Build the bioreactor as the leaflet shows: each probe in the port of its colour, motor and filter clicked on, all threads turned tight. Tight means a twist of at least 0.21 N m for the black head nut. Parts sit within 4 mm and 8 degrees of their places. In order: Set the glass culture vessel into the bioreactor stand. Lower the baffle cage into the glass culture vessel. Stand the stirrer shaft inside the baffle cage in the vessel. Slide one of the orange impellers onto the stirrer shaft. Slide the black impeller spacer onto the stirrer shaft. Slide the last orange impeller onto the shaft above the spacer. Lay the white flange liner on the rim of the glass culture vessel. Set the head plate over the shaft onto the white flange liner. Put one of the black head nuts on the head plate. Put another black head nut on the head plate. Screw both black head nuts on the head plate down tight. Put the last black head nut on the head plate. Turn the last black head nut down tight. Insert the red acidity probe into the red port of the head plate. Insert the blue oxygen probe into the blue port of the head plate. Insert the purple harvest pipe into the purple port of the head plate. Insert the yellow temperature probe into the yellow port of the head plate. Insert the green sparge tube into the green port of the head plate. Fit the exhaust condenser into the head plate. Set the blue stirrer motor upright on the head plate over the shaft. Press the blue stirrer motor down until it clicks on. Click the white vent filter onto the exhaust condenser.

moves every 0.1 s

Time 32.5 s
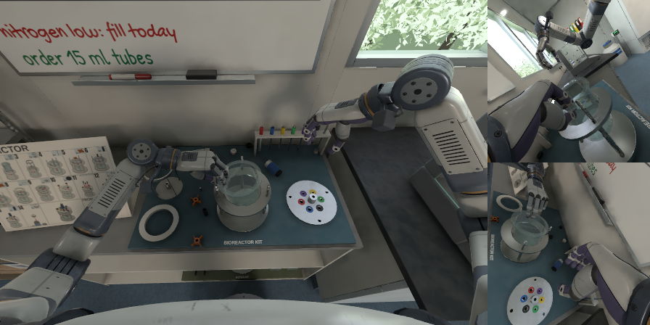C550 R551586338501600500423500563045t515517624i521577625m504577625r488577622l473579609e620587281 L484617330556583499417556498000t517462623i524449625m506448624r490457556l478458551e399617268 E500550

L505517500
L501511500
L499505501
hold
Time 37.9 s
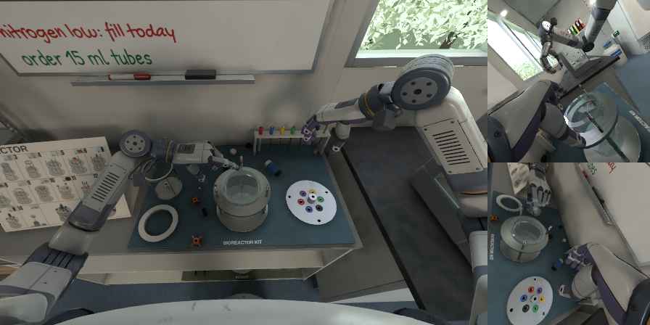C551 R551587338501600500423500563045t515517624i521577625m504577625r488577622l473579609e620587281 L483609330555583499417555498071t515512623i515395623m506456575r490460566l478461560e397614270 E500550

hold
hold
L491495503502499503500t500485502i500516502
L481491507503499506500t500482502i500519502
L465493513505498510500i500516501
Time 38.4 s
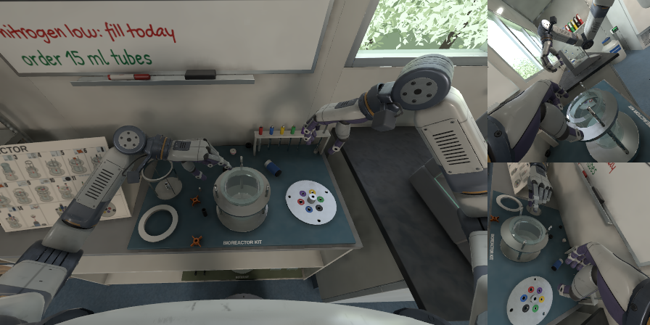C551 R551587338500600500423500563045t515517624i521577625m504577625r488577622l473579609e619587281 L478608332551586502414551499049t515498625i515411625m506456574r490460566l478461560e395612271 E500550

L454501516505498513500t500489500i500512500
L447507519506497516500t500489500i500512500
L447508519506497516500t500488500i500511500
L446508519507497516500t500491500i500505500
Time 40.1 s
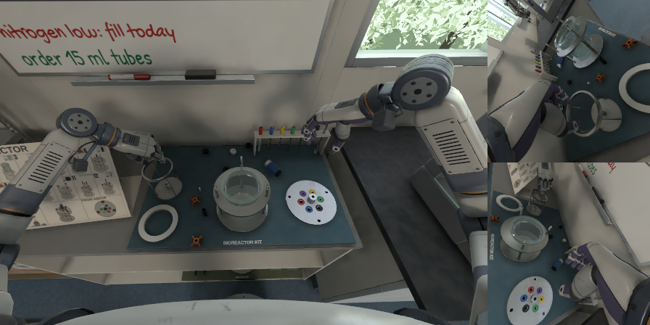C551 R551587338501600500423500563045t515517624i521577625m504577625r488577622l473579609e620587281 L424621352499597526400500496024t515481625i515426625m506457574r490460566l479461559e377595267 E500550

L507520499500502500500
L505520499
L503521500
L501519500t500505500i500495500
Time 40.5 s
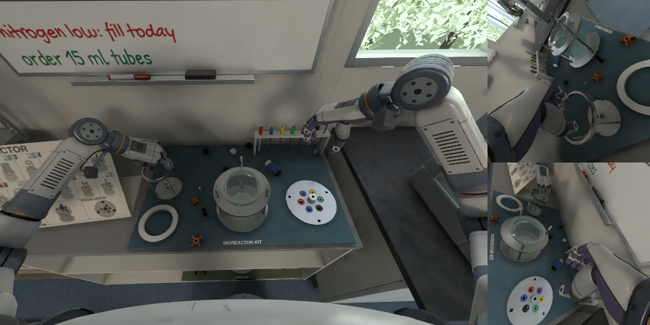C551 R551587338501600500423500563045t515517624i521577625m504577625r488577622l473579609e620587281 L426629351499597526400500497024t515481625i515426625m506457574r490460566l479461559e379598266 E500550

L500513500t500517500i500483500
Lt500528499i500468498
Lt500526498i501465494
Lt500529496i501464491
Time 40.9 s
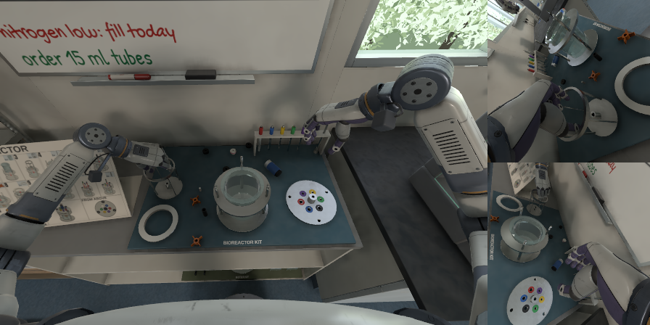C550 R551587338501600500423500563045t515517624i521577625m504577625r488577622l473579609e620587281 L426632351499597526400500497040t515490626i515415627m506457574r490460566l479461559e379599266 E500550

Lt501531493i502466490
Lt501533490i501466489
Lt502535488i501465488
Lt502538487i501465488
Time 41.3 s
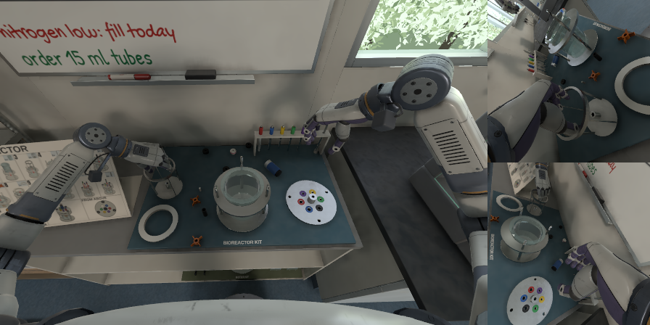C551 R551587338501600500423500563045t515517624i521577625m504577625r488577622l473579609e620587281 L426632351499597526400500497041t516492627i516415627m506457574r490460566l479461559e379599266 E500550

Lt500541485i501462487
Lt500543483i501460486
Lt499543482i501459486
Lt501543480i501457485
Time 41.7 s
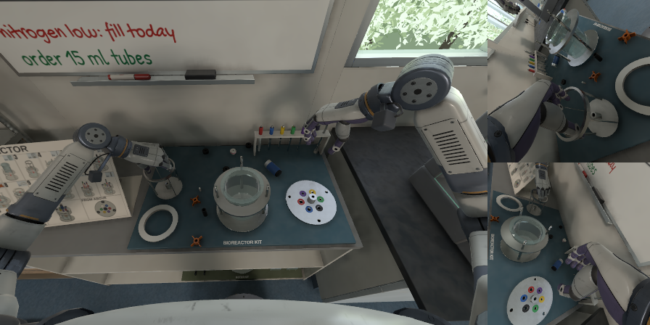C550 R551587338501600500423500563045t515517624i521577625m504577625r488577622l473579609e620587281 L426632351500597526400501497048t517500626i516418627m506457574r490460566l479461559e379599266 E500550

Lt500543479i501455485
Lt500542480i501454484
Li501453483
Li502453482
Lt500541481i502452481
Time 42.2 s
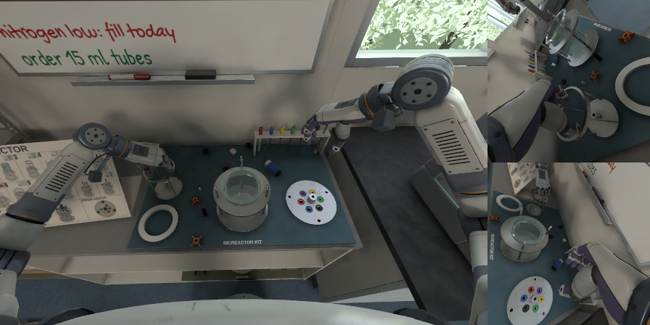C550 R551587338501600500423500563045t515517624i521577625m504577625r488577622l473579609e620587281 L426632351500597526400501497048t517500626i516417627m506457574r490460566l479461559e379599266 E500550

Li502451480
Lt499540482i501449480
Li501448479
Lt499539483
Li501452478
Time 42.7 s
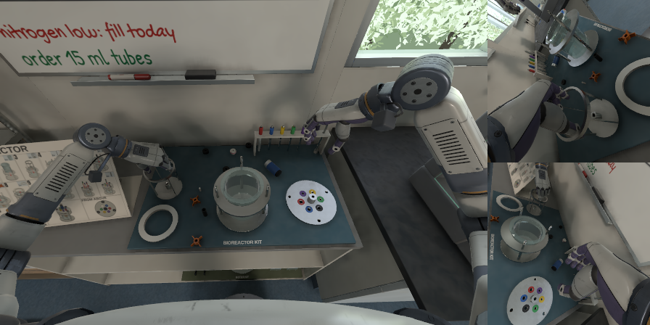C550 R551587338501600500423500563045t515517624i521577625m504577625r488577622l473579609e620587281 L426632351500597526400501497050t516499626i516412628m506457574r490460566l479461559e379599266 E500550

Lt500540483
hold
hold
Lt501540483
hold
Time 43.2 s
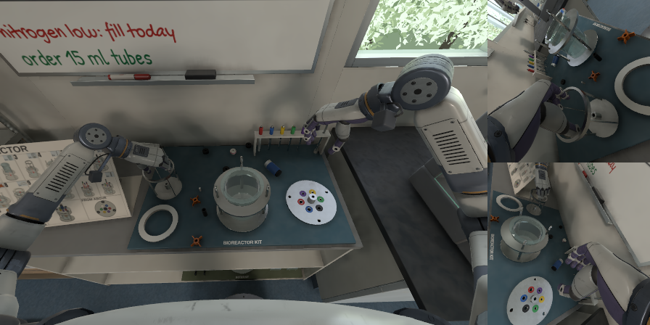C551 R551587338501600500423500563045t515517624i521577625m504577625r488577622l473579609e620587281 L426632351500597526400500497049t516499626i516413628m506457574r490460566l479461559e379599266 E500550

hold
hold
hold
Li500453477
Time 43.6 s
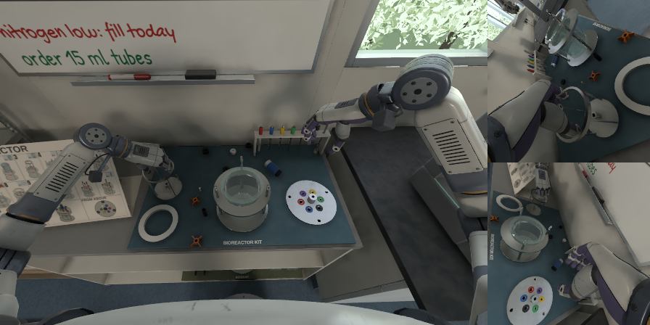C551 R551587338501600500423500563045t515517624i521577625m504577625r488577622l473579609e620587281 L426632351500597526400500497050t517500626i516413628m506457574r490460566l479461559e379599266 E500550

Lt500538483
Lt500538484
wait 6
Lt500539483
hold
hold
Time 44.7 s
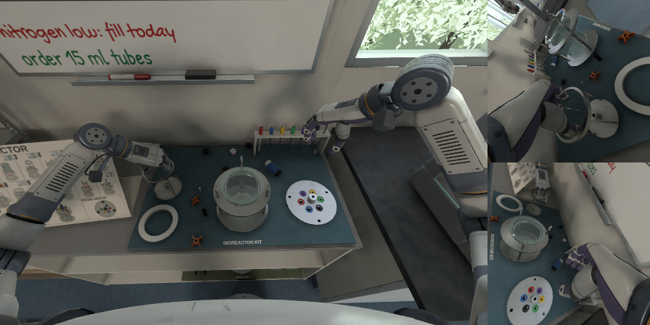C551 R551587338501600500423500563045t515517624i521577625m504577625r488577622l473579609e620587281 L426632351500597526400500497051t517501626i516414628m506457574r490460566l479461559e379599266 E500550

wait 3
Lt500536484i500452477
Lt500536484
hold
Lt500535485
hold
hold
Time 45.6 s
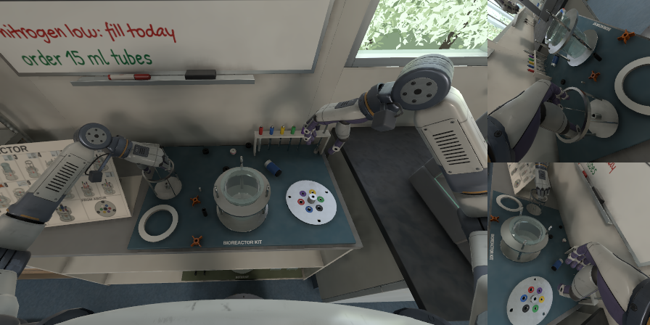C551 R551587338501600500423500563045t515517624i521577625m504577625r488577622l473579609e620587281 L426632351500597526400500497049t516499626i516413628m506457574r490460566l479461559e379599266 E500550

Lt500538484
hold
hold
Lt499539484
Lt500538484
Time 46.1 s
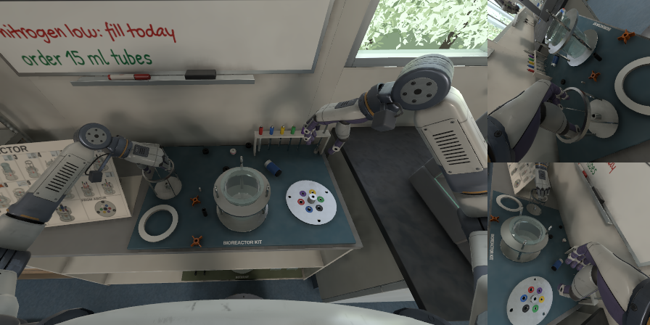C551 R551587338501600500423500563045t515517624i521577625m504577625r488577622l473579609e620587281 L426632351500597526400500497049t516499626i515413628m506457574r490460566l479461559e379599266 E500550

hold
Lt502538483
hold
L500496500i501453478
L500491500t501535484
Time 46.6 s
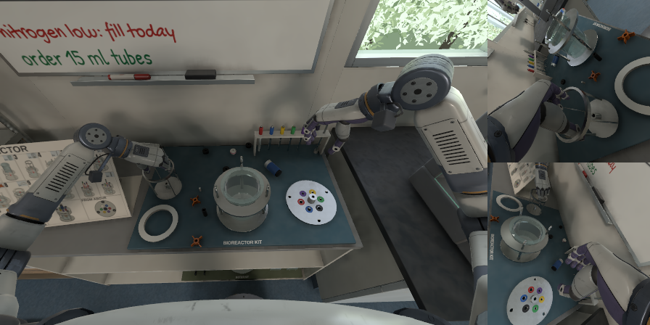C551 R551587338501600500423500563045t515517624i521577625m504577625r488577622l473579609e620587281 L426632351499597526400500497052t517502626i516413628m506457574r490460566l479461559e379599266 E500550

L500480500i501453478
L501469500t500534485
L507460500
L514457500
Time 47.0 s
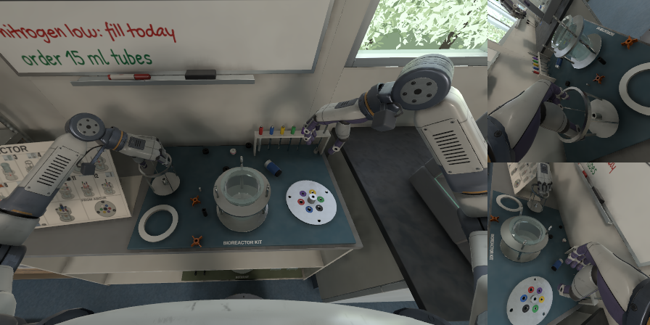C551 R551587338501600500423500563045t515517624i521577625m504577625r488577622l473579609e620587281 L427624351500597526400500497052t517502626i516413628m506457574r490460566l479461559e378596268 E500550

L527458501500500501500
L538459502500500502500
L546461501500500502500i500453478
L548463499500500502500t500534485
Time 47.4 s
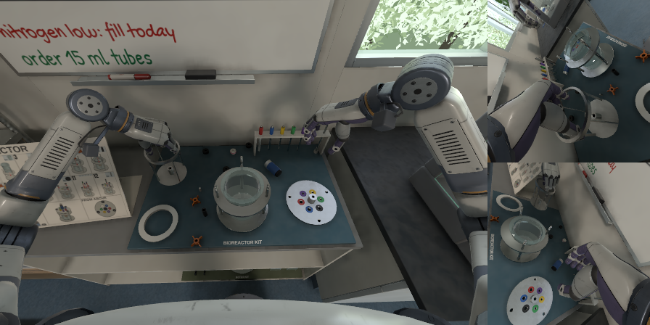C551 R551587338501600500423500563045t515517624i521577625m504577625r488577622l473579609e620587281 L440607352497597526400498497051t516501626i516413628m506457574r490460566l479461559e382593278 E500550

L548464496500500502500i499453477
L549463494500500502500
L548464491500500502500
L549465488
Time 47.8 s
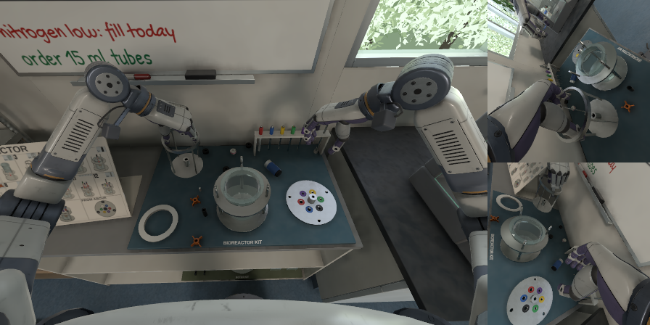C551 R551587338501600500423500563045t515517624i521577625m504577625r488577622l473579609e620587281 L458593350495596526400495497052t516502626i515413628m506457574r490460566l479461559e391590291 E500550

L547467485500501502500
L548467482t500533486i500453478
L547467479500500502500t500532486
L547469477i501453478
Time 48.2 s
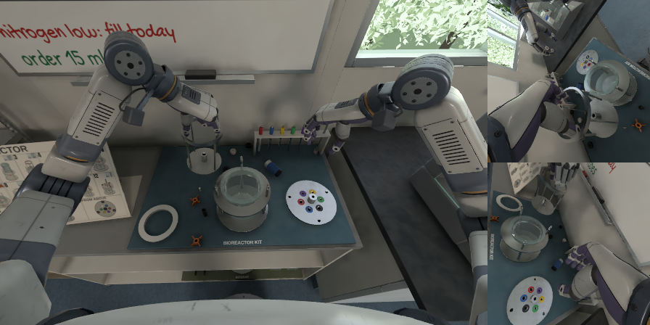C551 R551587338501600500423500563045t515517624i521577625m504577625r488577622l473579609e620587281 L476581344492596526400493498051t516501626i515413628m506457574r490460566l479461559e402584303 E500550

L547469476500500501500e533476528
L546471475500500501500e528468525
L544476474500500502500
L541484475
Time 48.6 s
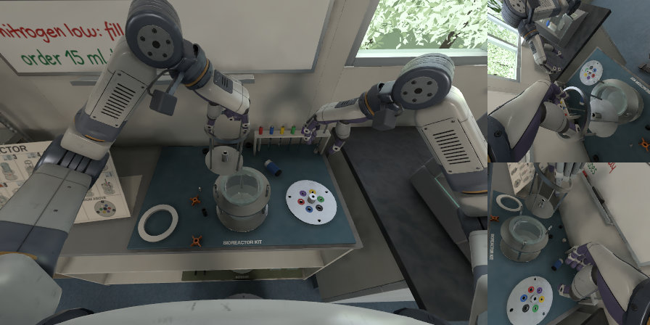C551 R551586338501600500423500563045t515517624i521577625m504577625r488577622l473579609e619586281 L491571335491596526400491497052t516502626i516412628m506457574r490460566l479461559e414573313 E500550

L531502481500501501500
L517519490
L506532497
L500535500t500532487
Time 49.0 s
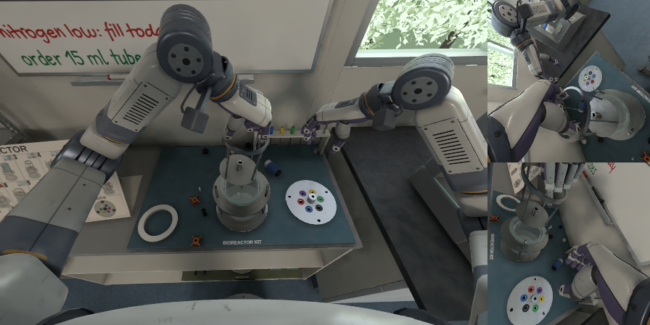C551 R550586338500600500423500563045t515517624i521577625m504577625r488577622l473579609e619586281 L502575329489596526401490498052t516501626i516412628m506457574r490460566l479461559e419575314 E500550

L499534500
L500531499i500454478
L501521499t500534486
Lt500535486
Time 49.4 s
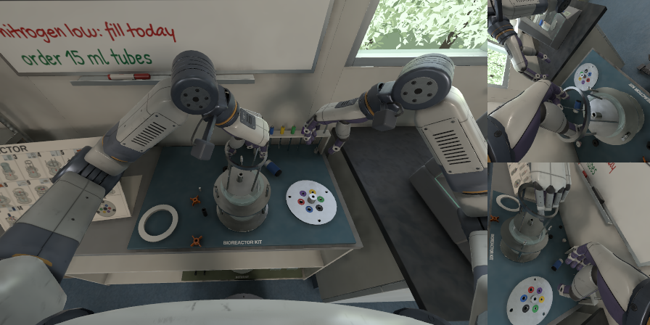C551 R551586338501600500423500563045t515517624i521577625m504577625r488577622l473579609e620586281 L502587329490596526401490498050t517499626i516412628m506457574r490460566l479461559e416583310 E500550

Li500454478
Lt500534486
hold
hold
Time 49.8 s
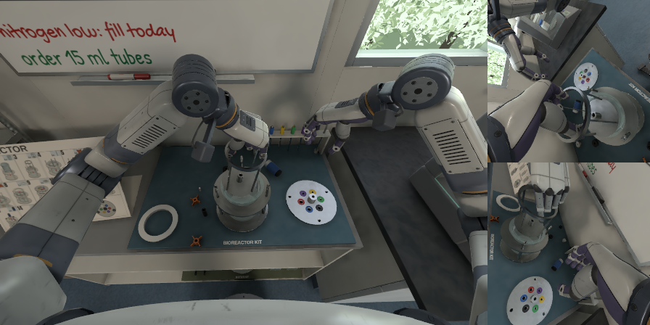C551 R551586338501600500423500563045t515517624i521577625m504577625r488577622l473579609e620586281 L502588329490596526401490498050t516500626i516412628m506457574r490460566l479461559e416583310 E500550

hold
hold
Lt501536485
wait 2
Lt500536485
hold
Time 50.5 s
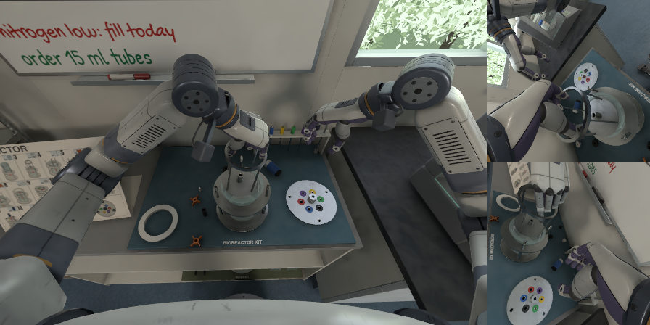C551 R551586338501600500423500563045t515517624i521577625m504577625r488577622l473579609e620586281 L502587329490596526401490498050t517500626i516413628m506457574r490460566l479461559e416583310 E500550

Lt500536484
hold
Lt500537484
hold
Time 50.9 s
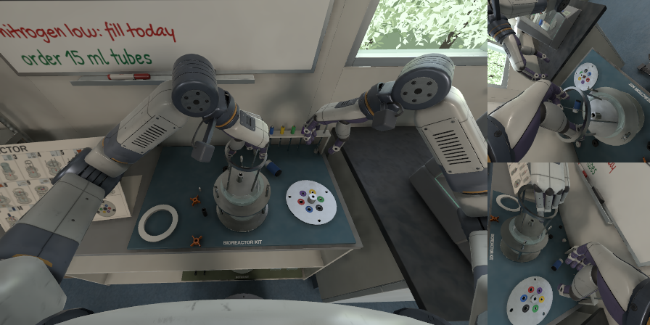C551 R551586338501600500423500563045t515517624i521577625m504577625r488577622l473579609e620586281 L502587329490596526401490498052t516501626i516412628m506457574r490460566l479461559e416583310 E500550

hold
hold
hold
hold
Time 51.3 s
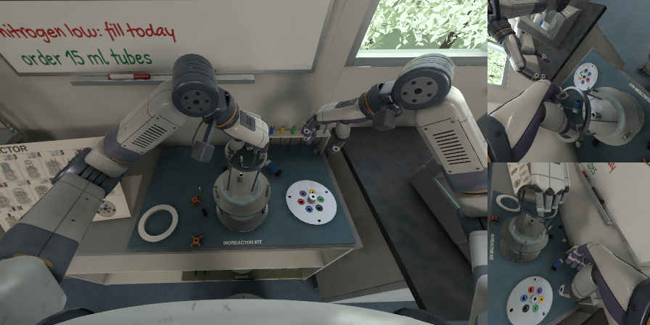C551 R551586338501600500423500563045t515517624i521577625m504577625r488577622l473579609e620586281 L502587329490596526401490498052t516501626i516412628m506457574r490460566l479461559e416583310 E500550

Lt501535485
hold
hold
Lt500536484
hold
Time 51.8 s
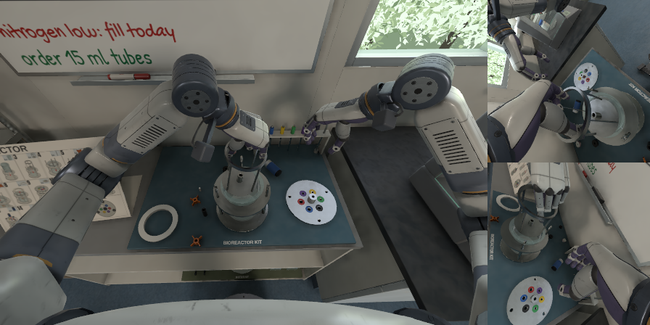C551 R551586338501600500423500563045t515517624i521577625m504577625r488577622l473579609e620586281 L502587329490596526401490498051t516501626i516413628m506457574r490460566l479461559e416583310 E500550

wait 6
Lt500534485
hold
hold
hold
hold
hold
Lt499534485
hold
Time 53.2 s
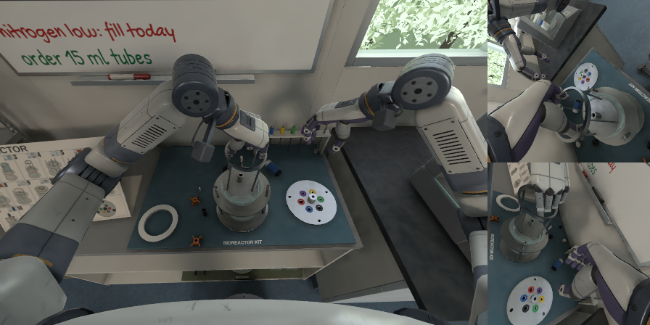C551 R551586338501600500423500563045t515517624i521577625m504577625r488577622l473579609e620586281 L502587329490596526401490498052t516501626i516412628m506457574r490460566l479461559e416583310 E500550

hold
Lt499533485
hold
Li500454478
Lt500533486i500454478
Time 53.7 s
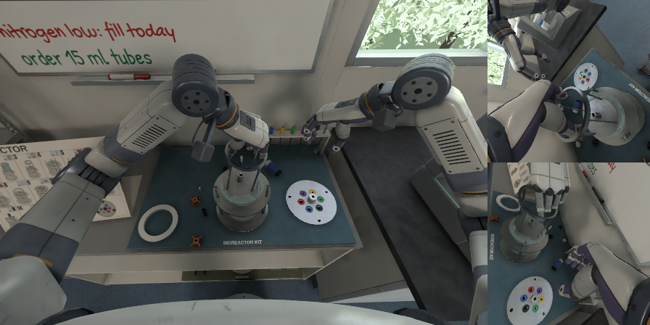C551 R551586338501600500423500563045t515517624i521577625m504577625r488577622l473579609e620586281 L502587329490596526401490498052t515501626i516411628m506457574r490460566l479461559e416583310 E500550

Lt500533486
hold
hold
Lt501534486
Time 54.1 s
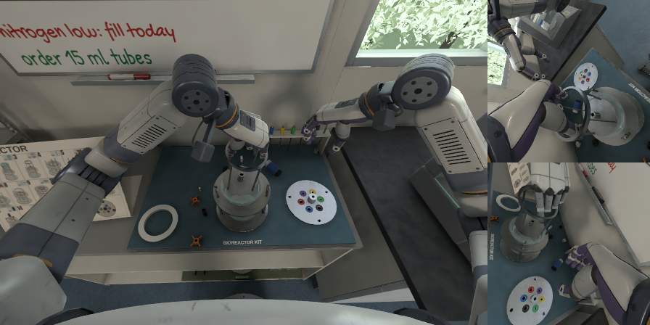C551 R551586338501600500423500563045t515517624i521577625m504577625r488577622l473579609e620586281 L502587329490596526401490498051t515500626i515411628m506457574r490460566l479461559e416583310 E500550

hold
L500502500499500499500t501535485
L499506502498500498500
L500508502498500497500i501455478
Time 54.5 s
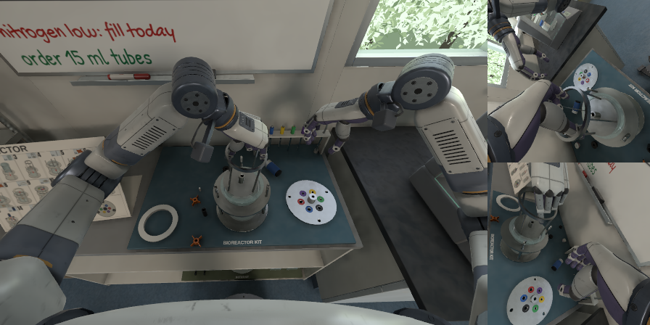C551 R551586338501600500423500563045t515517624i521577625m504577625r488577622l473579609e619586281 L502589330491596525400491498052t516500626i515411628m506457574r490460566l479461559e416584309 E500550

L502506502498501498500i501455478
L504504501
L504504500500500499500t501535485
L503504499
